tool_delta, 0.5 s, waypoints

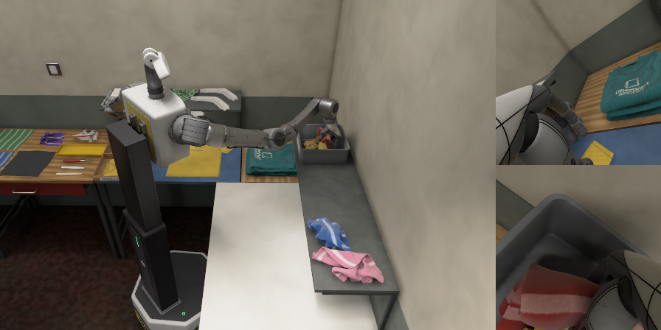R 400 1119 1654, -46 89 2, 89 46 -4, 23, tips 14 21 135, 26 59 137, 8 60 137, -12 63 132. L -265 1228 1982, 22 97 13, -84 25 -49, 28, tips 15 -29 134, 25 -73 136, 6 -73 135, -11 -73 131. Base. Camera 1485, 0 61 80, 100 0 0

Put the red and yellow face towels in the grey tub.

R500503497492500500529t500499499i498528497m498527497r500520500 L500500500500500500501t500500500i500499500m500500500r500501500 B500500500
